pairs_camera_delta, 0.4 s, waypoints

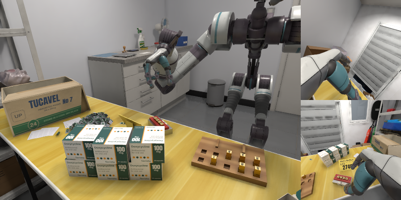R 43 -74 787, 24 95 -18, -92 17 -34, 40, tips 21 17 153, 21 99 155, 8 54 93. L 401 -286 479, -79 59 -19, -35 -18 92, 119, tips 21 14 152, 30 -130 154, 6 -130 154. Camera 396, -5 -93 -37

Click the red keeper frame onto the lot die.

done
